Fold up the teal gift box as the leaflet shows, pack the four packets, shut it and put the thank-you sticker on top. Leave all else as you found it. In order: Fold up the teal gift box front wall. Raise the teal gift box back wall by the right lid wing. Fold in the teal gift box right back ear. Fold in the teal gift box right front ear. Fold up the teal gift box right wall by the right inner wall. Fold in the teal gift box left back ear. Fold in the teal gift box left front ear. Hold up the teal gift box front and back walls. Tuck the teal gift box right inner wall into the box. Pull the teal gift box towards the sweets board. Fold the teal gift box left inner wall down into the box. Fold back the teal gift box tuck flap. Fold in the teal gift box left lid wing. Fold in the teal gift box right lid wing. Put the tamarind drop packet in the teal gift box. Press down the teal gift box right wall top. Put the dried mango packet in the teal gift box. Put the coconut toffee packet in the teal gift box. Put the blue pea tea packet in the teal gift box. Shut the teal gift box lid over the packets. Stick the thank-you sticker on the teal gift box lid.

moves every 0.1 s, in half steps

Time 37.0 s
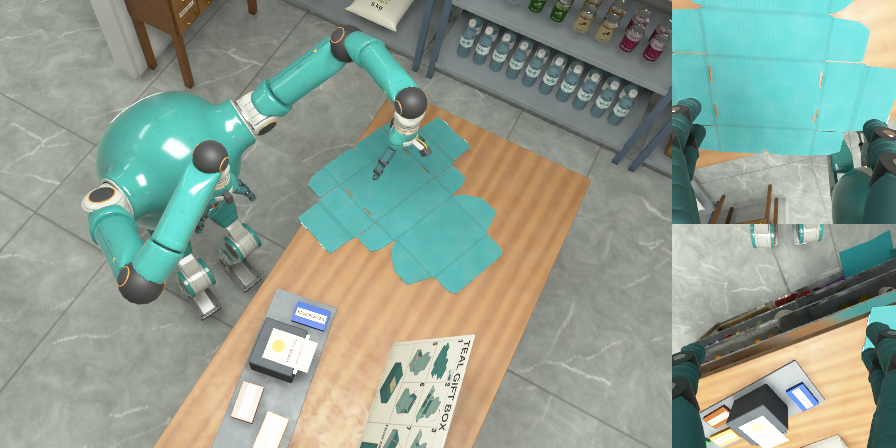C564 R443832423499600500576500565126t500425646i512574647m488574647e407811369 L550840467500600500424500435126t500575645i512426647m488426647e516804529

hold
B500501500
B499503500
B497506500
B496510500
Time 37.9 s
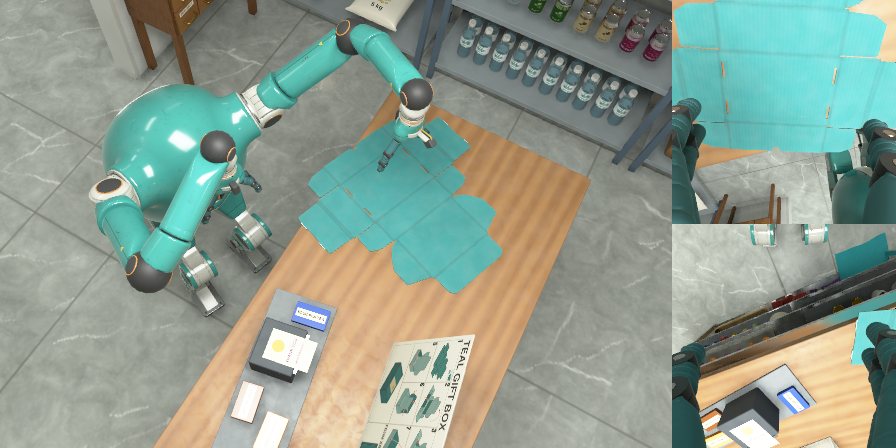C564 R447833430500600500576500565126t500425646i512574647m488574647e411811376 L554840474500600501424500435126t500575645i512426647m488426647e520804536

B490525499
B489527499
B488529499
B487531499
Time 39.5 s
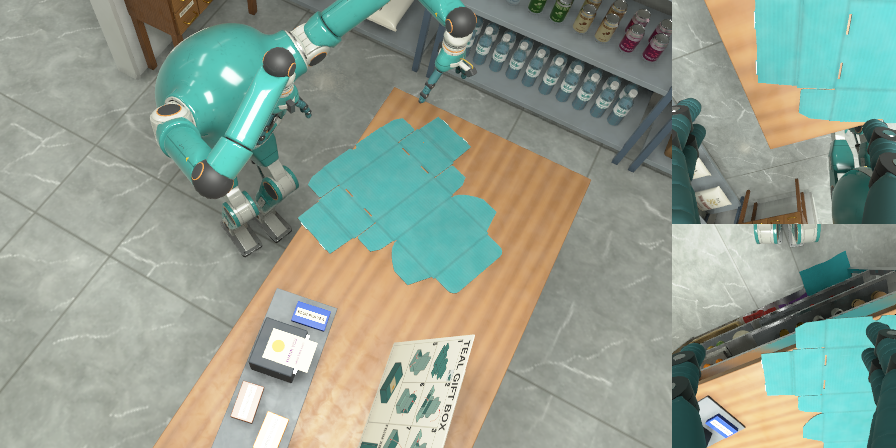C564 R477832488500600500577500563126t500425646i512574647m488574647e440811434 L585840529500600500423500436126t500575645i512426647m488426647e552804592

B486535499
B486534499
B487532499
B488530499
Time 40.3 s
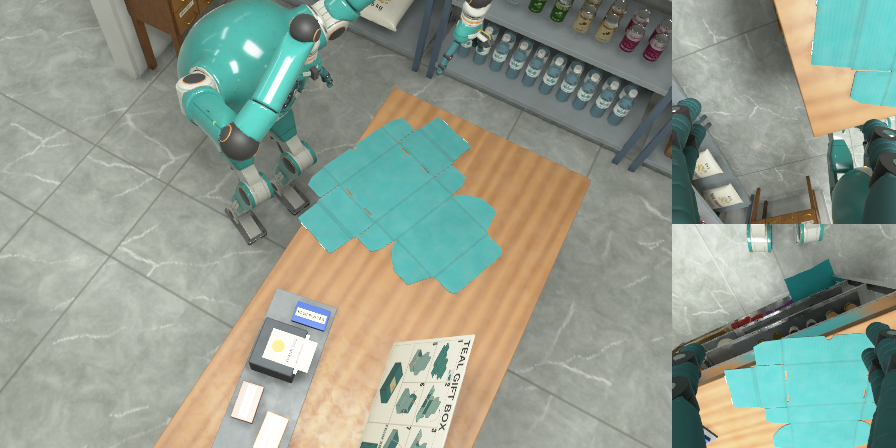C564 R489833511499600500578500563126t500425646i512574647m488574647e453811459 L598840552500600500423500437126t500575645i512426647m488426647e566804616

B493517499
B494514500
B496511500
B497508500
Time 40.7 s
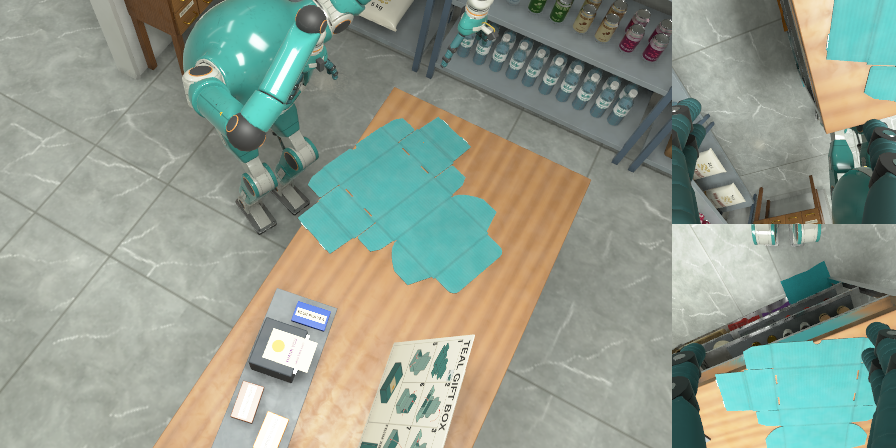C564 R493832519499600500578500563126t500425646i512574647m488574647e456811465 L602840559500600500423500437126t500575645i512426647m488426647e569804622

B498505500
hold
hold
hold
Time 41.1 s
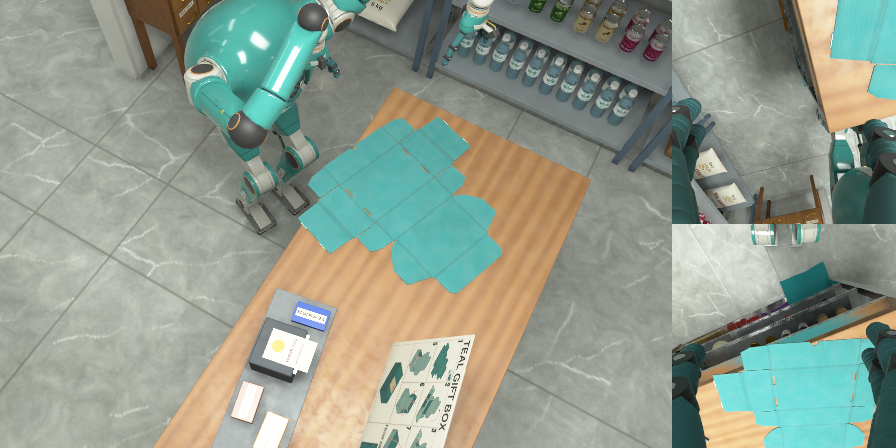C564 R494832520499600500578500563126t500425646i512574647m488574647e457811466 L602840561500600500423500437126t500575645i512426647m488426647e570804623

R500494500e495488502 L500492500e496490500
R499478502498500499500e489470504 L499476502e486466502
R498462504e490458506 L497462501498500499500e479446501
R497460501e491458504 L497458501e479440501
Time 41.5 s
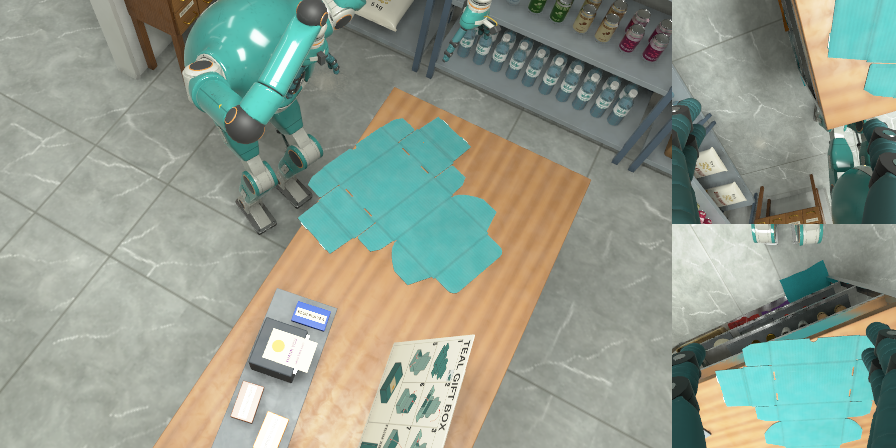C564 R494829520500600499578500563126t500425646i512574647m488574647e455805467 L602836561500600500423500437126t500575645i512426647m488426647e567797623

R501470498e494468504 L500470500e484450496
R504486497502500501500e497486501 L504488497502500501500e490470493
R504500497 L504502497e496490494
hold
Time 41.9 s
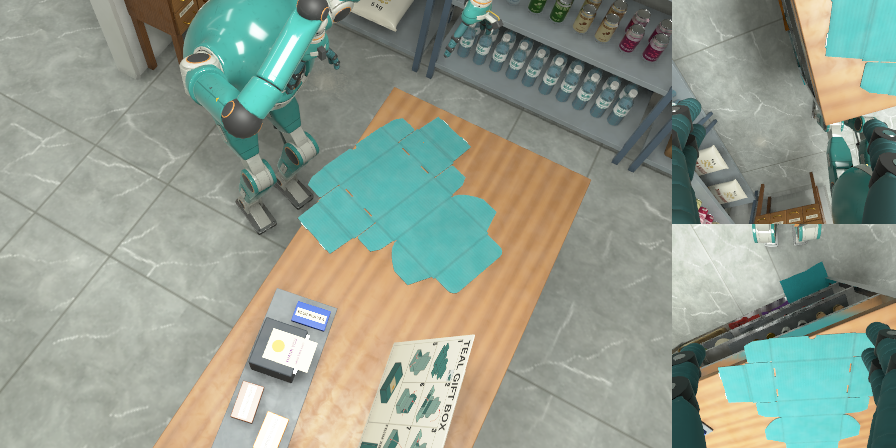C564 R494824520500600500578500563126t500425646i512574647m488574647e454801467 L602831560500600501423500437126t500575645i512426647m488426647e565790622

hold
hold
hold
R497502501502502501500
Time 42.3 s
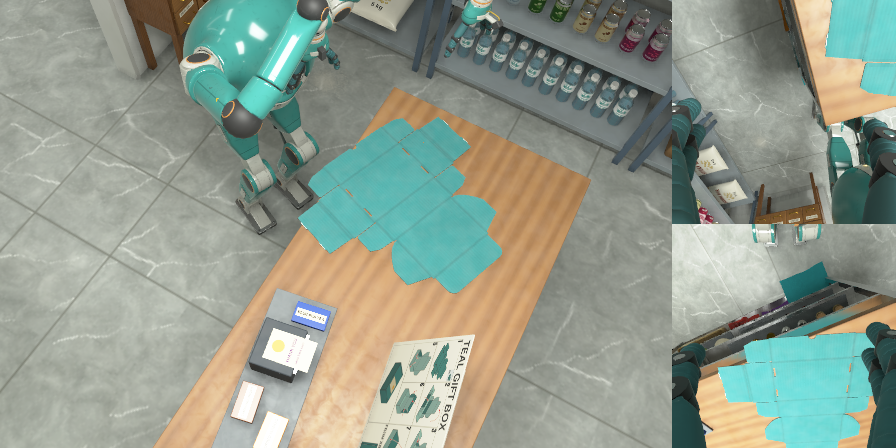C564 R494824520500600500578500563126t500425646i512574647m488574647e454801467 L602831560500600501423500437126t500575645i512426647m488426647e565790622

R494504504504504504500
R490506506507506508500
R487508507511506510500
R484510510514508512500
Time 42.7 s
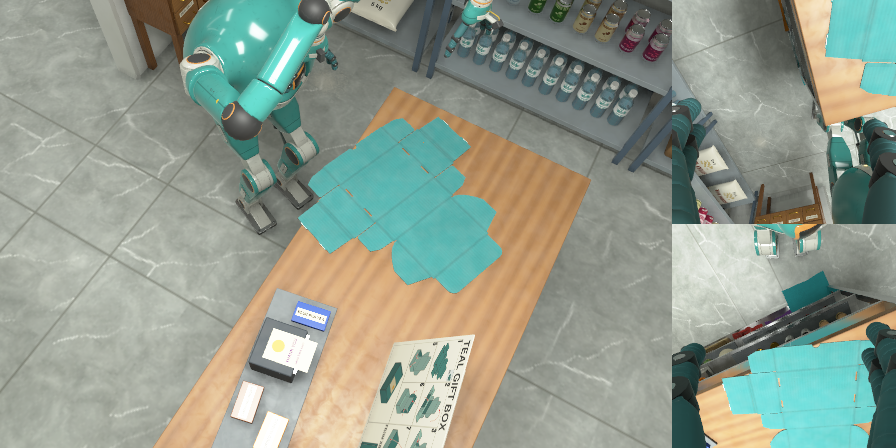C564 R492825521495600505580501560126t500425646i512574647m488574647e454803466 L602831560500600500423500437126t500575645i512426647m488426647e565790622

R479512512515512514500
R476512512517514520500
R472510515520516523500e498526486
R469508518521518526500e499532484
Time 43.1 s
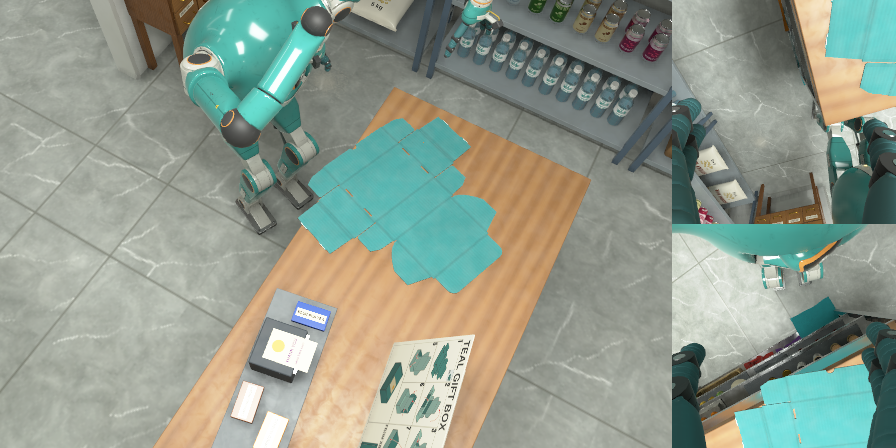C564 R486827524482597519585505552126t500425646i512574647m488574647e453807464 L602831560500600500423500437126t500575645i512426647m488426647e565790622

R464506518523520530500e496534482
R463502520523522534500e494536481
R459496520525524539500e492540480
R457490519525524544500e488538480
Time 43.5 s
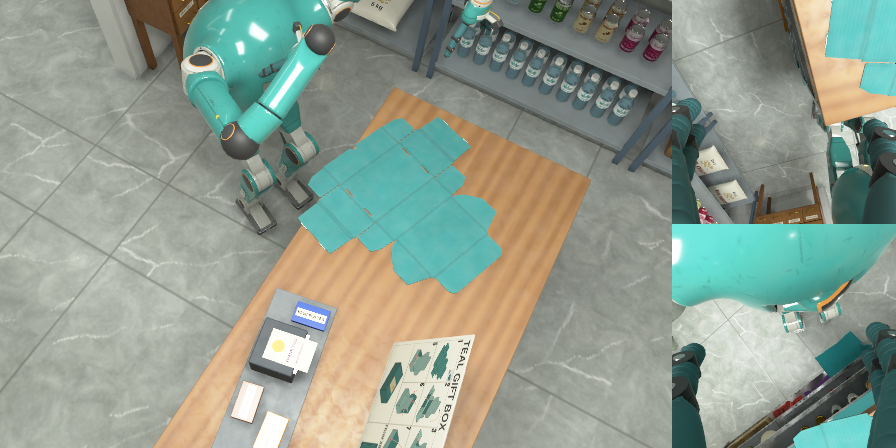C564 R478828529464584539590520539126t500425646i512574647m488574647e452815460 L602831560500600500423500437126t500575645i512426647m488426647e565790622

R458482517525524548500e486542479
R457474514526524555500e488548480
R459468511524522559500e487550482
R462458504523520565500e484550483
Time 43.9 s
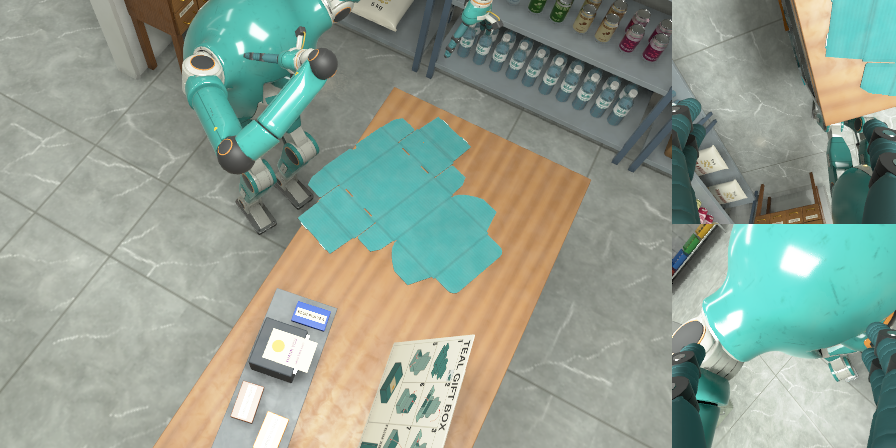C564 R468822532444557560582549530126t500425646i512574647m488574647e449824455 L602832560500600501423500437126t500575645i512426647m488426647e565790622

R468448497523518570500e479550483
R474442489522514576500e477554484
R481434479522510581500e476556486 L500500500
R493428470522506585500e469556487
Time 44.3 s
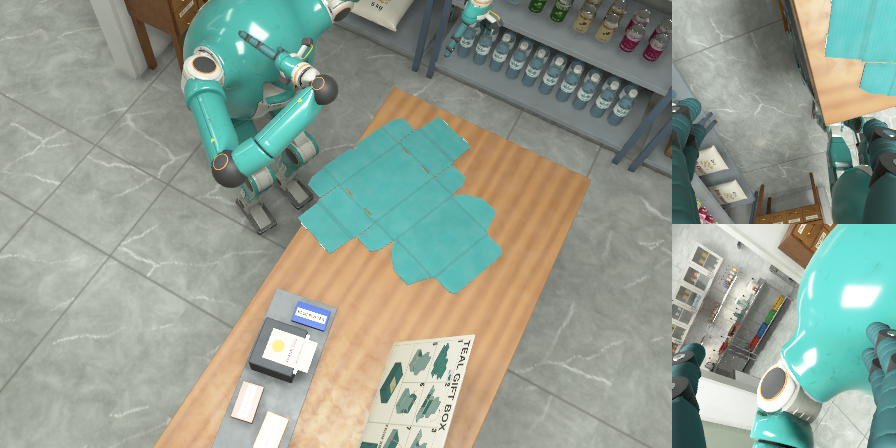C564 R462808530432510573548582533126t500425646i512574647m488574647e444835452 L602831560500600500423500437126t500575645i512426647m488426647e565790622

R508426457520502593500e470562489
R525424450520496598500e470558492
R546432445520492602500e465556494
R570438446517490605500e466550496
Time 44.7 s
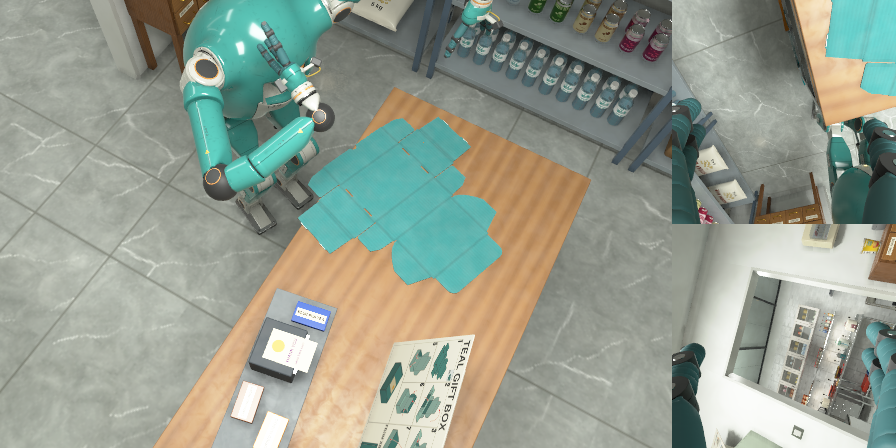C564 R467791519445454569483588545126t500425646i512574647m488574647e437848450 L602831560500600501423500437126t500575645i512426647m488426647e565790622

R590450451513490603500e471542499
R606466463508492600500e476536499
R614482474506494595500e480524499
R615496481505496588500e485516499
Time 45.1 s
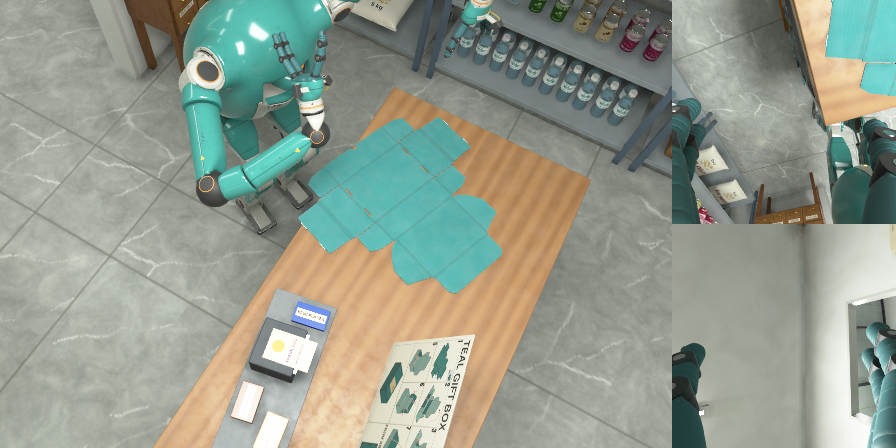C564 R490782511488423563426550546126t500425646i512574647m488574647e432855450 L602832560500600501423500437126t500575645i512426647m488426647e565790622

R613506485505500583500e488512501
R611516484505504579500e488508501
R610528477509506576500e493506501
R605536470514506574500e494506499
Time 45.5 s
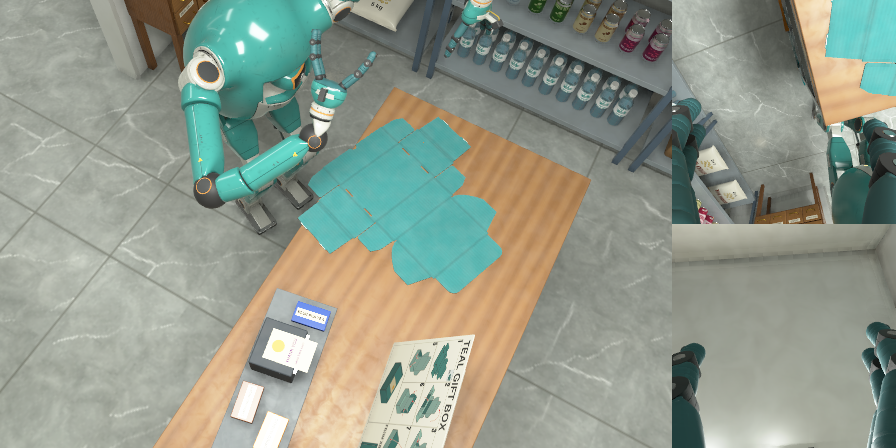C564 R512784507528425560411504546126t500425646i512574647m488574647e430857450 L602831560500600500423500437126t500575645i512426647m488426647e565790622

R598544462520508572500e494506499
R590550454522512572500e491506500
R581558446528514570500e493504501
R571564439532516565500e496504500
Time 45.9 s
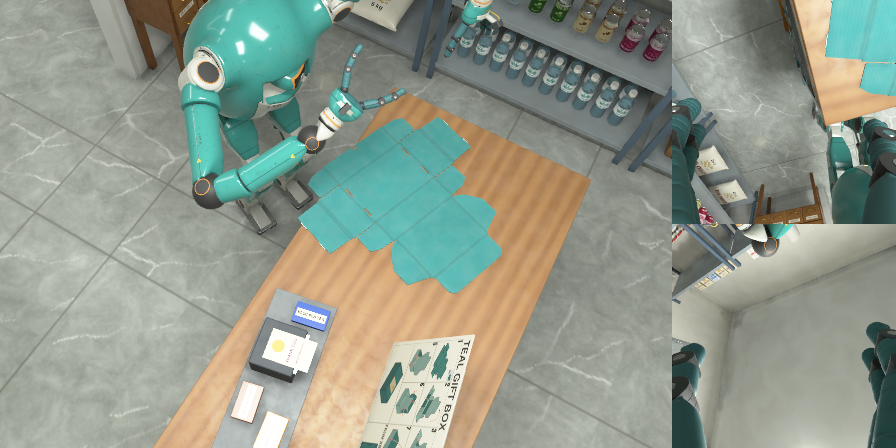C564 R534794498567444548426451546126t500425646i512574647m488574647e429858450 L602831560500600500423500437126t500575645i512426647m488426647e565790622

R563570433534520562500e496506500
R551570429537522559500e497504501
R542574425541524556500e497502501
R533582420542526555500e500502500
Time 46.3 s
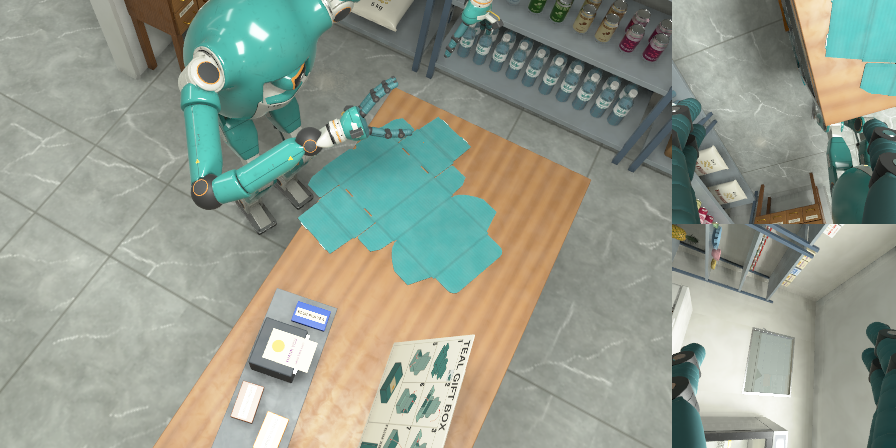C564 R549812481594475522469410532126t500425646i512574647m488574647e428859450 L602831560500600500423500437126t500575645i512426647m488426647e565790622

R522584415545530554500
R514588413547532553500
R507590414547532553500
R498596414549532554500
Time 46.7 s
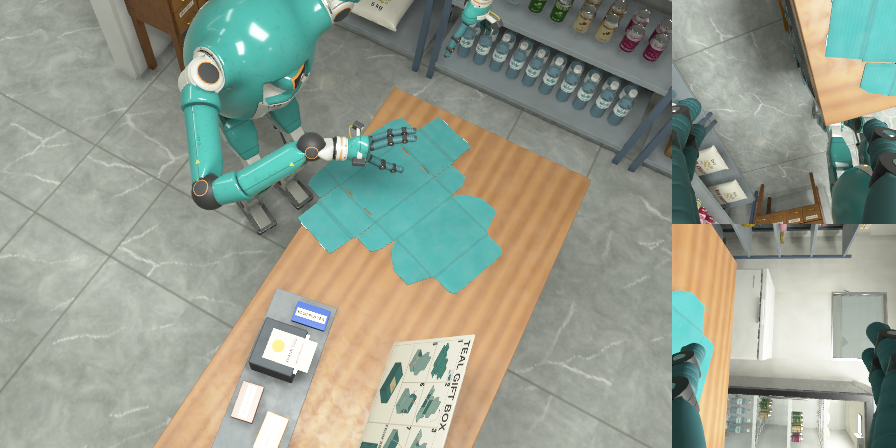C564 R553832462599512498512401500126t500425646i512574647m488574647e429858450 L602831560500600500423500437126t500575645i512426647m488426647e565790622

R489596419553532556500
R483590431552528553500
R478574446547522548500e514470498
R476558463544516542500e514466498
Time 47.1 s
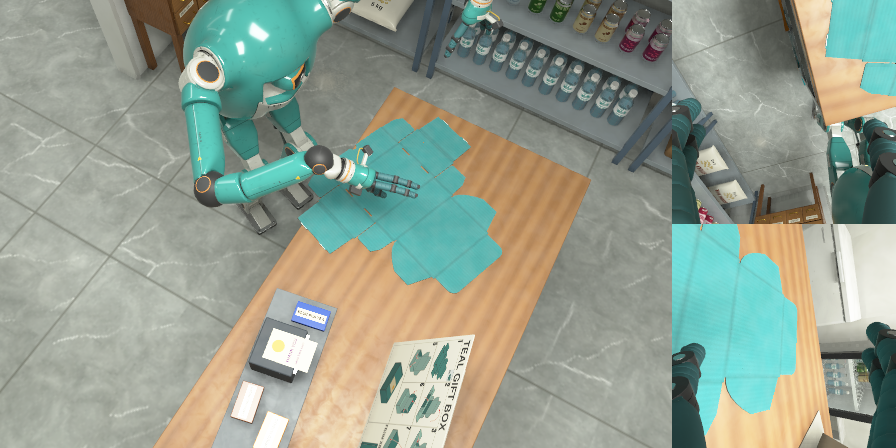C564 R550853447585552492544420458126t500425646i512574647m488574647e431853449 L602831560500600501423500437126t500575645i512426647m488426647e565790622

R475540474540512536500e516468499
R475530483538510530500e513474500
R476520490534506526500e509472500
R477512493531504522500e511476501
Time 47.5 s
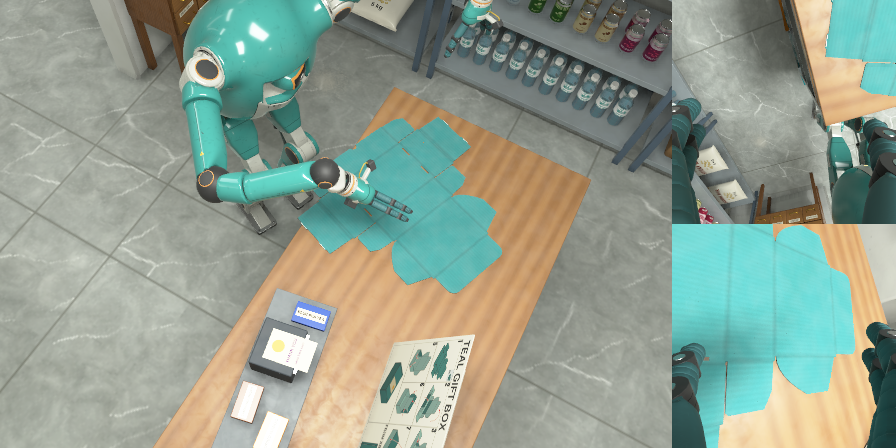C564 R545860443572569502555445437126t500425646i512574647m488574647e434847449 L602831560500600501423500437126t500575645i512426647m488426647e565790622

R477504497530504520500e511480501
R479500501528504516500e506480501
R481496502525502513500e506482501
R484492501521500511500e508484502
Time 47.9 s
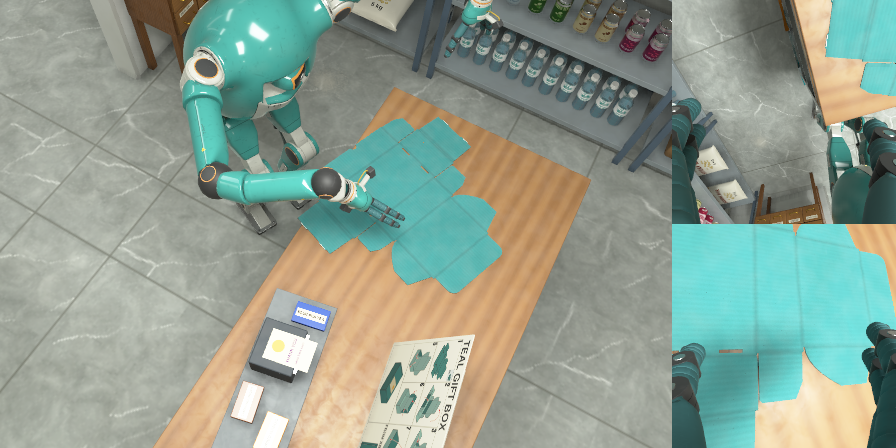C564 R539861443561577519560470426126t500425646i512574647m488574647e436843449 L602831560500600500423500437126t500575645i512426647m488426647e565790622

R486492502520500510500e508486502
R487492503516500508500e506488501
R489490504515500505500e502490501
R490492502512500504500
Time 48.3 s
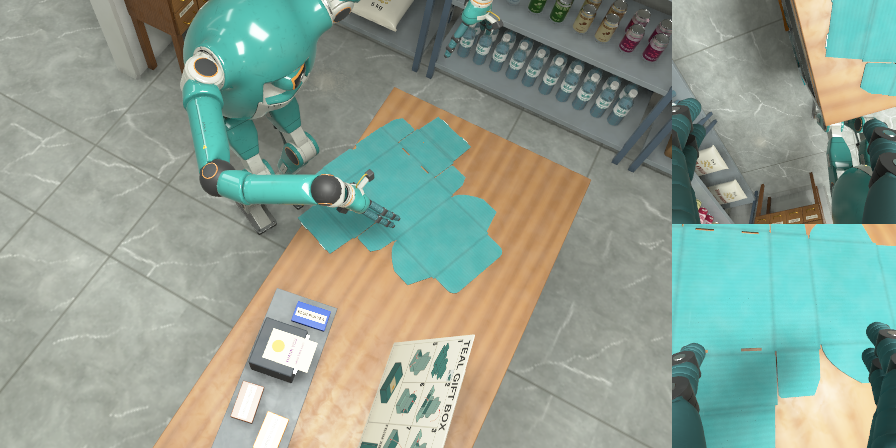C564 R536859444557577529561484423126t500425646i512574647m488574647e437840450 L602832560500600501423500437126t500575645i512426647m488426647e565790622

R493492501507500504500
R497494501505500503500
R499498502
hold
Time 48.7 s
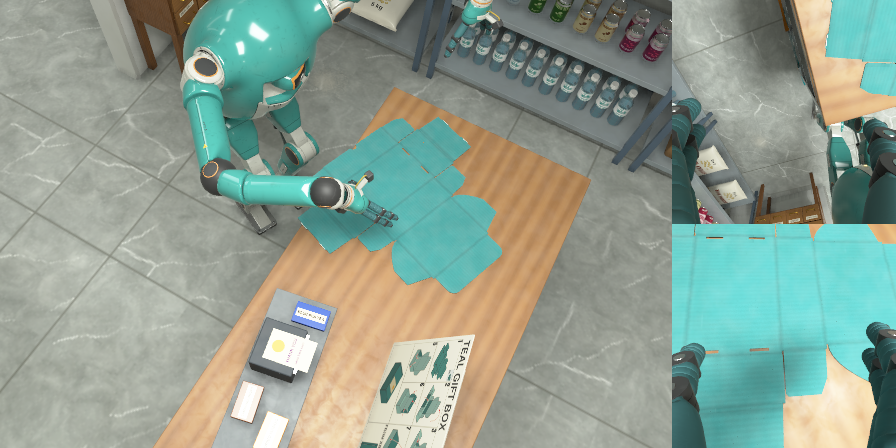C564 R535858444555577533562489422126t500425646i512574647m488574647e437839450 L602831560500600500423500437126t500575645i512426647m488426647e565790622

hold
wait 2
L501502498497498501500
L500504496495496502500
L500506491490492502500
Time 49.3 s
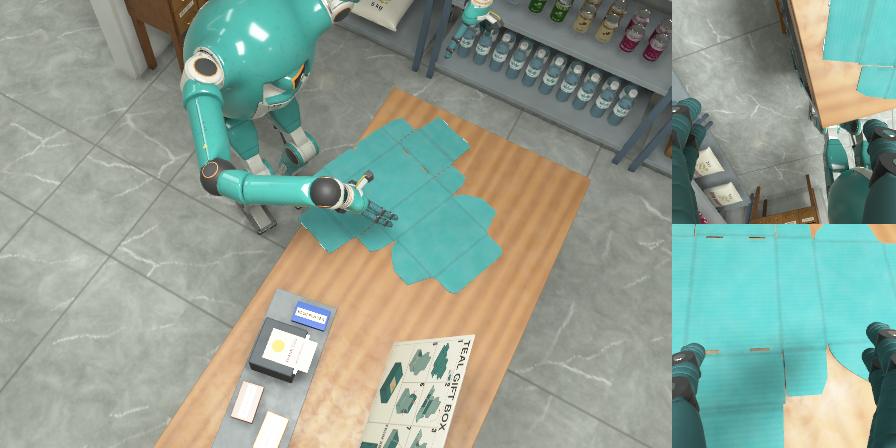C564 R535858444555577532562489422126t500425646i512574647m488574647e437840450 L602832560499600498424499436126t500575645i512426647m488426647e565791623

L498508486487490503500e501502512
L498510481484486505500e500502513
L497510474479482507500e503508517
L497512470473478509500e504514522
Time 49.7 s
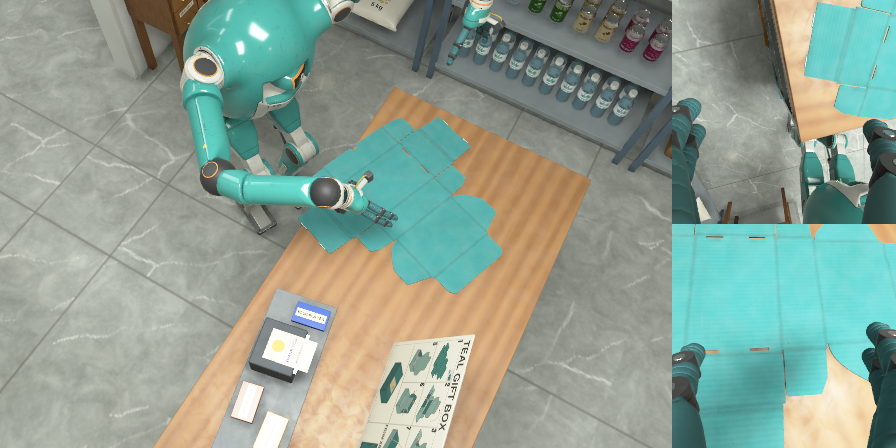C564 R535858444555577532562489422126t500425646i512574647m488574647e437839450 L602834554496599483433485428126t500575645i512426647m488426647e565792626

L495510466471474512500e505514525
L493508461470470516500e507516526
L491508455465468521500e509520527
L491506451462464526500e510526530
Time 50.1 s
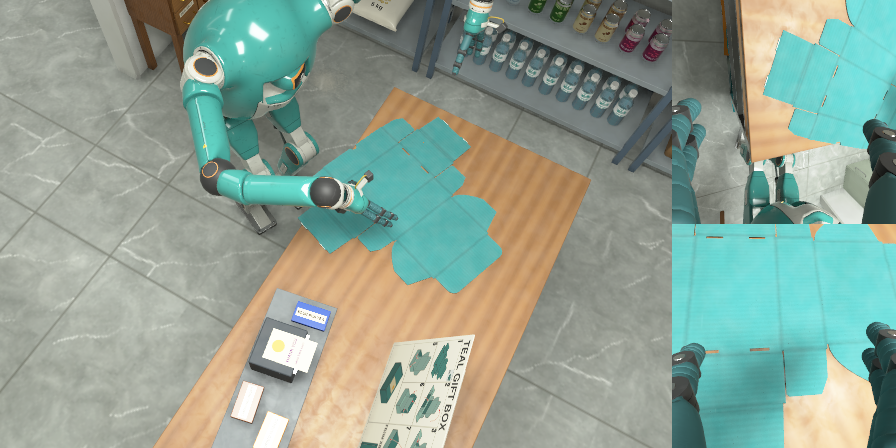C564 R535858444555577532562489422126t500425646i512574647m488574647e437839450 L600836545491591459454459421126t500575645i512426647m488426647e567795631

L488498447460462531500e512528529
L488494445459458538500e512532529
L488490443458456544500e513534527
L489484441459456551500e517538524
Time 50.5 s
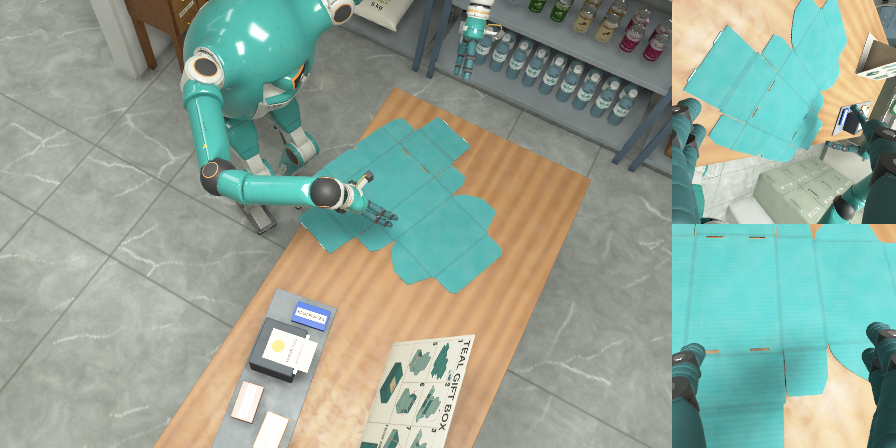C564 R535858444555577532562489422126t500425646i512574647m488574647e437840450 L598835533486573433490431428126t500575645i512426647m488426647e569802637

L489478441460456558500e519540521
L490478444460456567500e520544519
L494476445461456574500e520546514
L497476447462456580500e521546508
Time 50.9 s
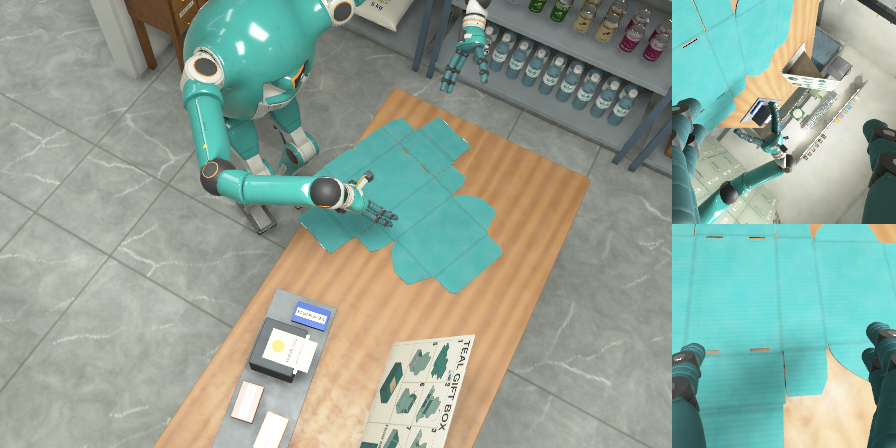C564 R535858444555577532562489422126t500425646i512574647m488574647e437840450 L596828518486536408554425462126t500575645i512426647m488426647e573810640

L500480451466458586500e523548503
L502484456469462589500e523546498
L503494459471464593500
L502504461474466597500
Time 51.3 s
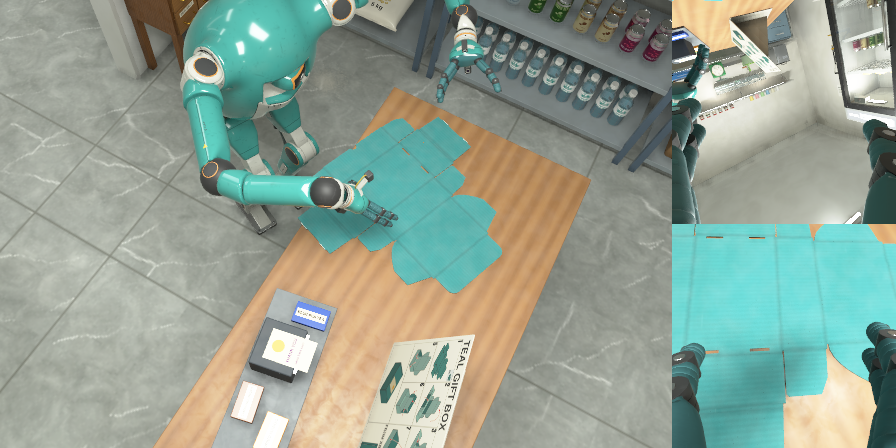C564 R535858444555577532562488422126t500425646i512574647m488574647e437840450 L596825510497510401594466494126t500575645i512426647m488426647e578820640

L503514463478468598500
L499522466481470600500
L493526465485472602500e525538463
L488528461486474605500e526536453
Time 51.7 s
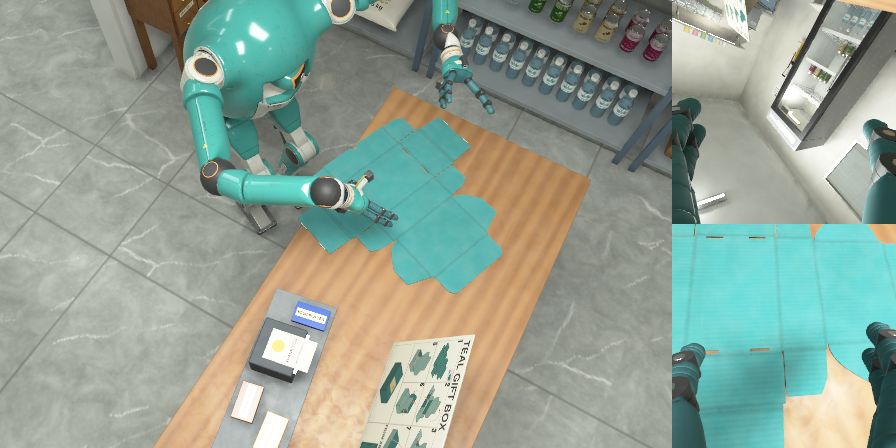C564 R535858444555577532562488422126t500425646i512574647m488574647e437839450 L596829501520500402585550517126t500575645i512426647m488426647e584830634

L481524457486476607500e526536439
L468530453492478610500e527534428
L449530450498482606500e522524417
L429540451508484600500e517516408
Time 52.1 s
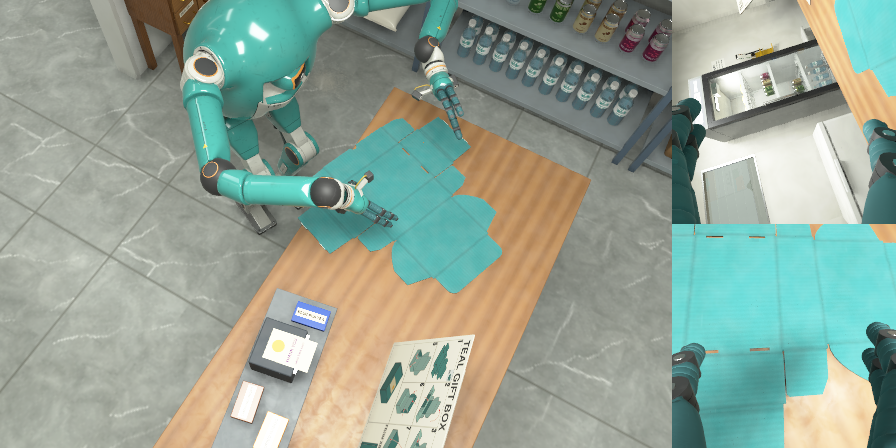C564 R535858444555577532562489422126t500425646i512574647m488574647e437840450 L589836491529513405527594521126t500575645i512426647m488426647e589837619

L411540460515486590500e511502411
L395544472523488579500e505494411
L389544485530490569500e498490410
L386546499536490558500e494484414
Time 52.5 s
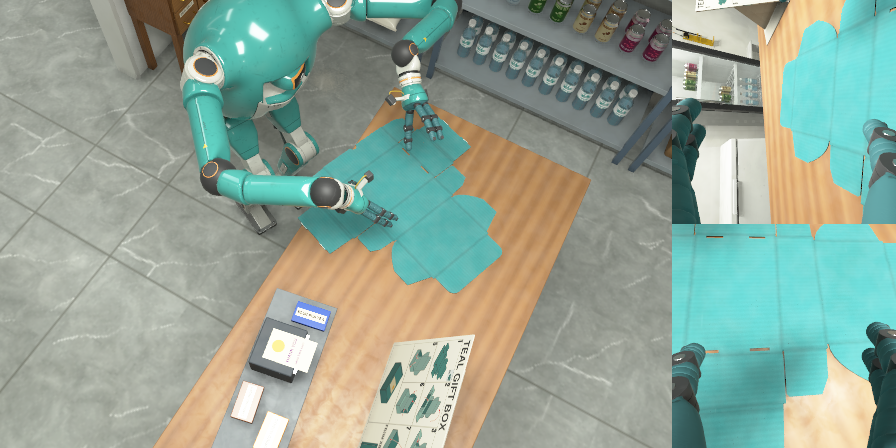C564 R535858444555577532562489422126t500425646i512574647m488574647e437840450 L567846485521544412467587535126t500575645i512426647m488426647e591837600

L391540512538490546500e488476420
L396534524538490535500e484470425
L407530534539492524500e482470433
L420524538537492516500e480472438
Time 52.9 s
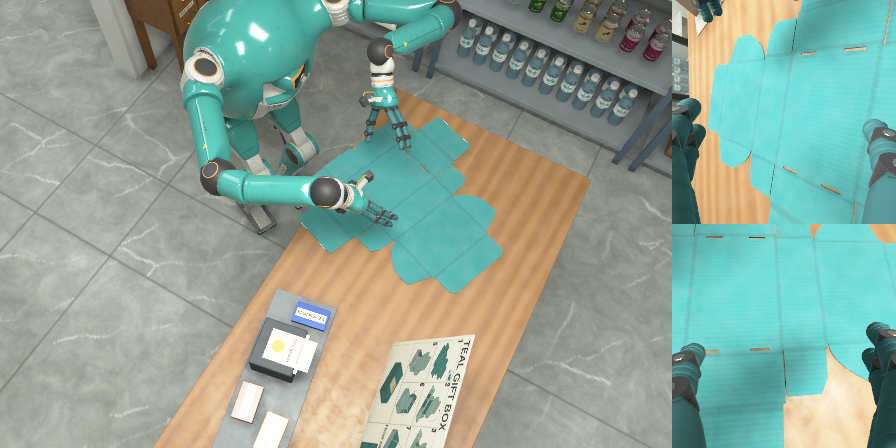C564 R535858444555577532562489422126t500425646i512574647m488574647e437840450 L542855491511573432441559554126t500575645i512426647m488426647e588831583

L432522542535492511500e478468446
L445516542530492506500
L455512540526492502500
L467508535521494497500
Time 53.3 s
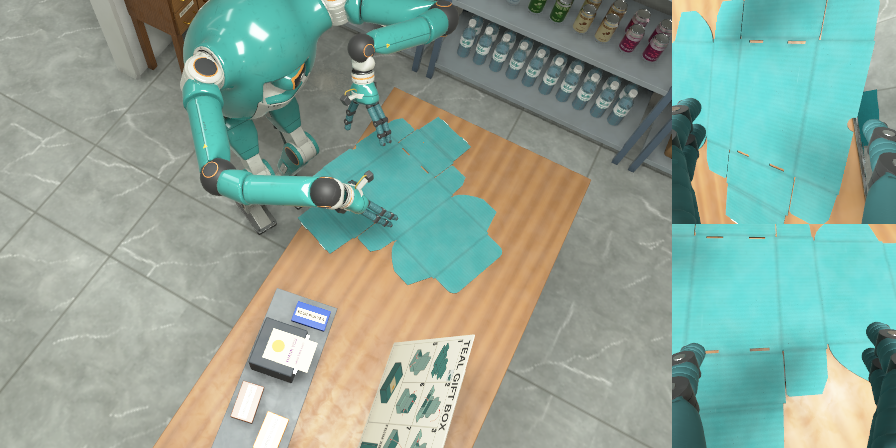C564 R535858444555577532562489422126t500425646i512574647m488574647e437839450 L531858499511585448435546561126t500575645i512426647m488426647e584825573

L476506530517494497500
L481504524514496498500
L488502514510498498500
L494502508505498498500
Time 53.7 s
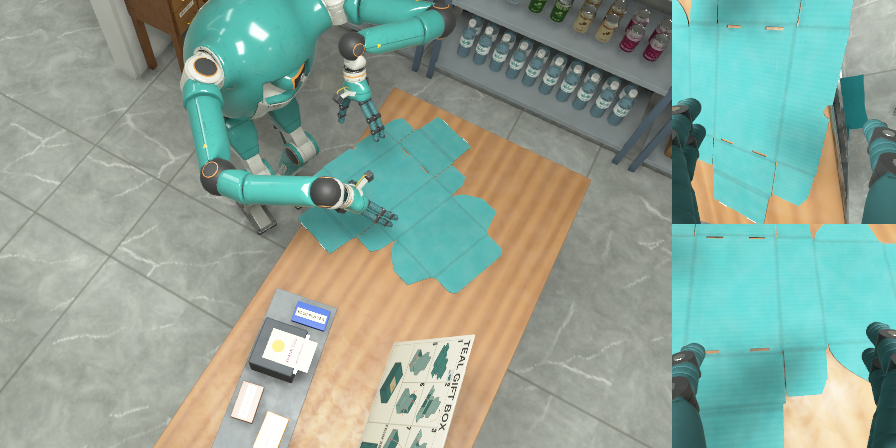C564 R535858444555577532562489422126t500425646i512574647m488574647e437839450 L527859504514590458434540563126t500575645i512426647m488426647e581822568

hold
hold
R516522526t500502500i500499500m500499500 L471522490489498490500t500498500i500502500m500502500
R532544552t500510500i500490500m500490500 L443544480479496483500t500490500i500510500m500510500e461500431
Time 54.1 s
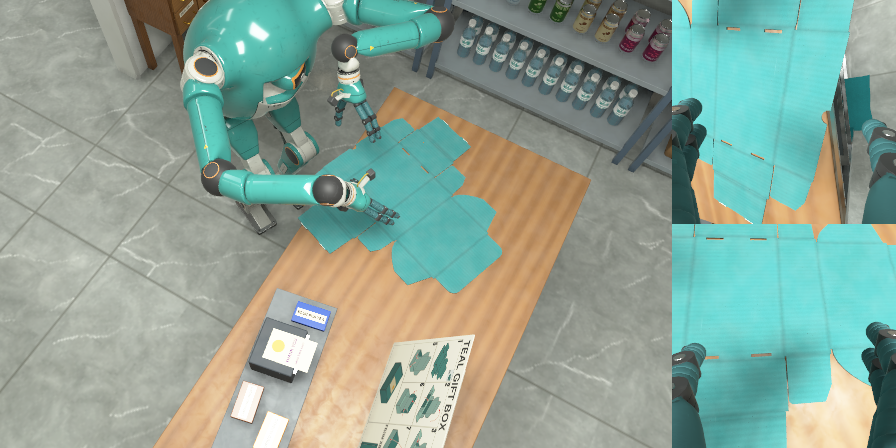C564 R538861448555577533562489422126t500427646i512573647m488573647e438840450 L523863503519587454435546560126t500573646i512428647m488428647e579822565

R539556560t500512500i500488500m500488500 L429554476475494478500t500488500i500512500m500512500
R537554559t500510500i500489500m500489500 L429554476473494478500t500489500i500511500m500511500e424492406
R538552562t500508499i500490499m500490499 L427554477475494478500t500492500i500511500m500511500e404470410
R535548556t500506500i500489500m500489500 L434550480476494481500t500494500i500511500m500511500e397472419
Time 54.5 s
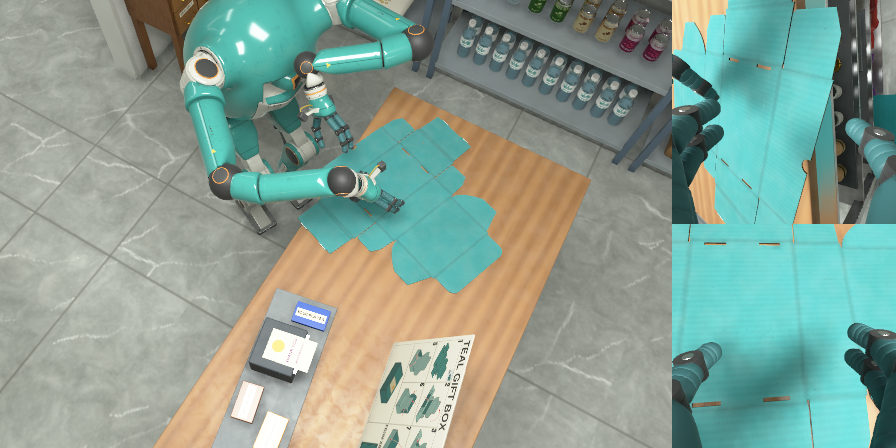C564 R546872461555577532562489422100t500440646i512557647m488557647e441847451 L508874498535572441442567547099t500560646i512443647m488443647e563820545

R522530536t500506500i500489500m500489500 L461532489484498487500t500495500i500511500m500511500e435490452
Rt500506500i500488500m500488500e502502501 L486512497t500494500i500511500m500511500e479500485
Rt500507500i500489500m500489500 L500498500t500493500i500511500m500511500
Rt500508500i500488500m500488500 Lt500492500i500511500m500511500
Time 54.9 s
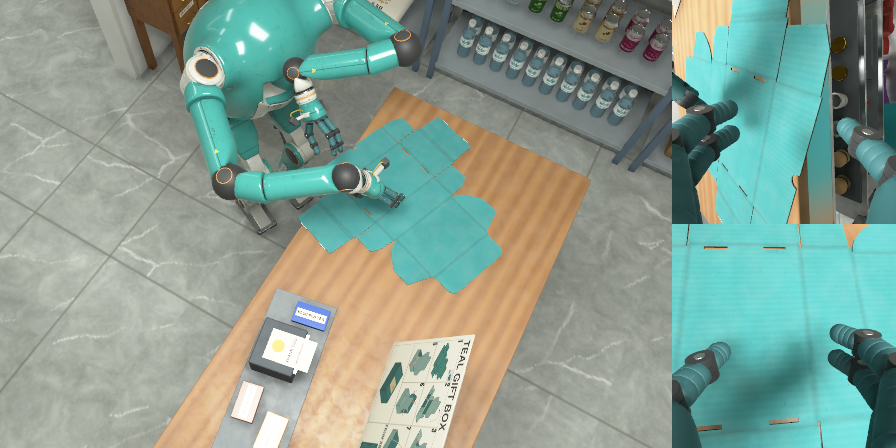C564 R548875464555577532561489422081t500447646i512545647m488545647e443848452 L505876497538568437444571543081t500553646i512455647m488455647e555818539

Rt500509500i500488500m500488500 Lt500491500i500512500m500512500
Rt500509500i500495500m500495500 Lt500491500i500512500m500512500
Rt500509500i500495500m500495500 Lt500491500i500512500m500512500
Rt500509500 Lt500492500i500512500m500512500
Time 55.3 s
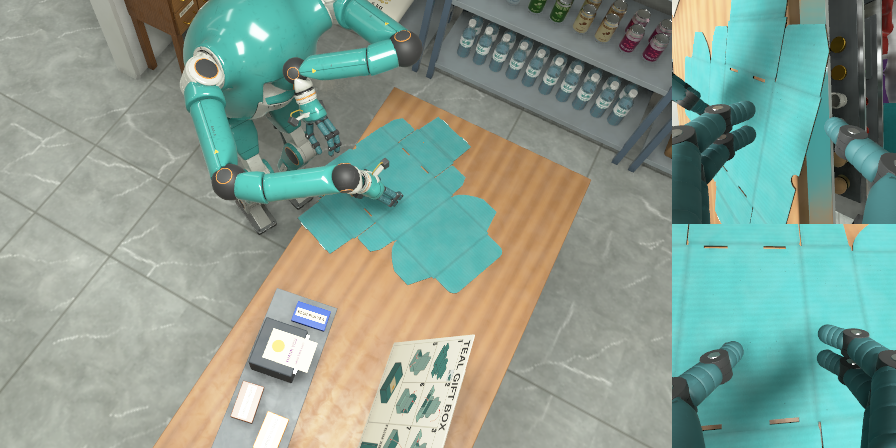C564 R548875464555577532562489422059t500459646i512535647m488535647e443848452 L505877497538568437444571543054t500541646i512471647m488471647e555818539

Rt500501500 Lt500489500i500506500m500506500
Rt500507499i500492499m500492499 Lt500488500i500505500m500505500
Rt500505500i500499500m500499500 Lt500487500
Rt500508499i500496499m500496499 Lt500496499i500505499m500505499
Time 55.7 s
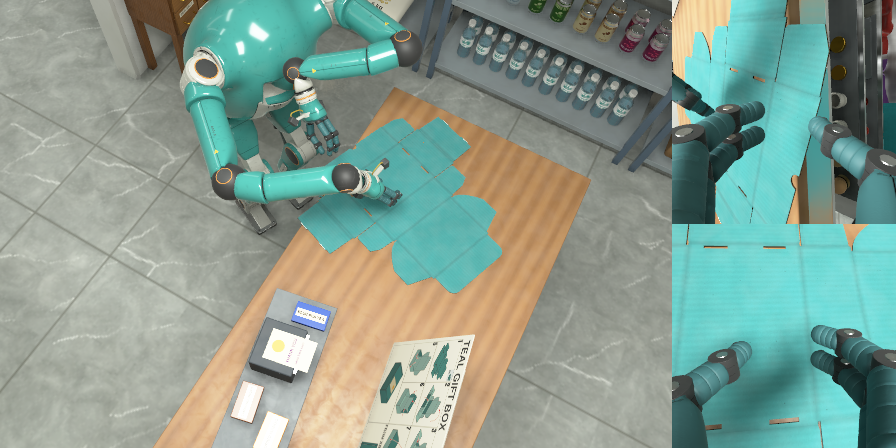C564 R548875464555577532562489422048t500465645i512530646m488530646e443848452 L505877497538568437444571544036t500529646i512477647m488477647e555818539

Rt500501500i500503500m500503500 Lt500499500i500501500m500501500
Lt500497500m500499500
R501510498 L500512500498500499500
R501540494500502500500 L499546497493500492500i500499500m500499500
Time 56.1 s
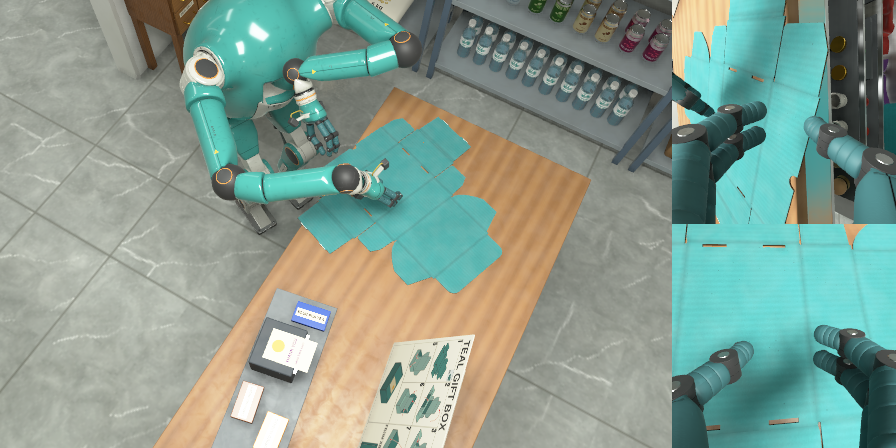C564 R548876464555577532561489422049t500466645i512532646m488532646e443849452 L505878497538568437445571543031t500525646i512478647m488477647e555819538

R500562491 L499572493489500486500
R499550493 L506566483490502488500e476540477
R499528497 L515544474493502492500e493520492
R499518502 L524522470e509508504
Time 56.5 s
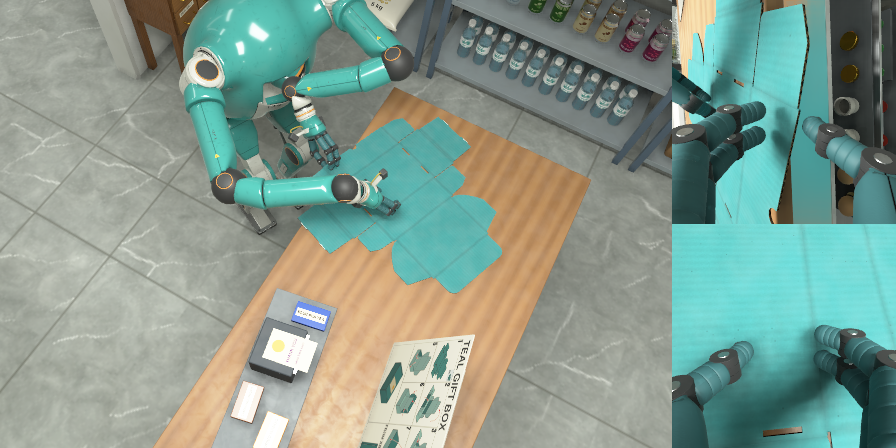C564 R548886463556577532561489421049t500466645i512532646m488532646e442854452 L507891492543560432452579538030t500524646i512477647m488477647e551827534

R499518502 L523508471e515500510
R500518500 L516502481
hold
Rt500498501
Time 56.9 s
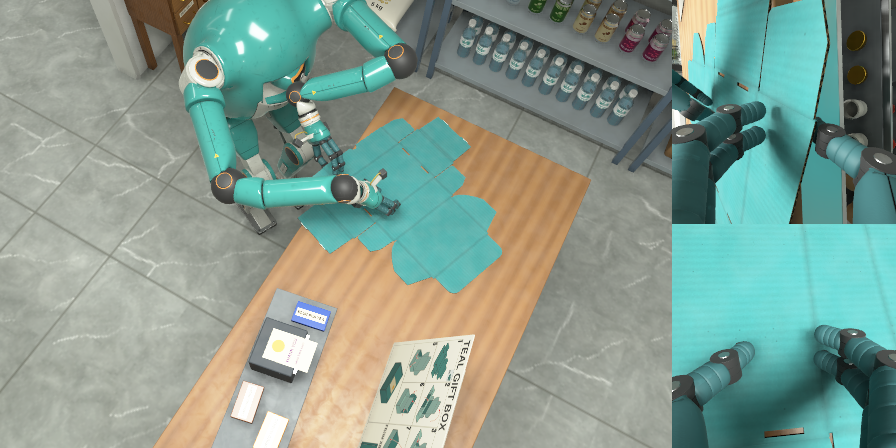C564 R548886463556576532561489421048t500467645i512532646m488532646e442854452 L510891489543560432452579538030t500524646i512477647m488477647e553827535

hold
L500496500
R501520498t500497501 L500488500
Rt500497502m500501501 L501480498501498498500
L501478498502498501500
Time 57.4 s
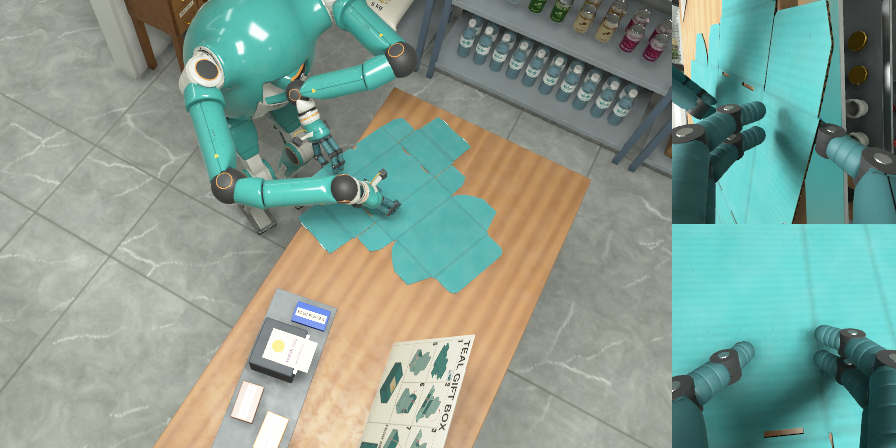C564 R548886463556576533561489421048t500467645i512532646m488532646e442854452 L510889489544560433452579538030t500524646i512477647m488477647e553825535

Rt500497502m500502501 L504476500503500504500t500500499
L513472504504500504500t500499499
Rt500496501 L522468509504500504500
L530464508505500507500t500496499e536468536
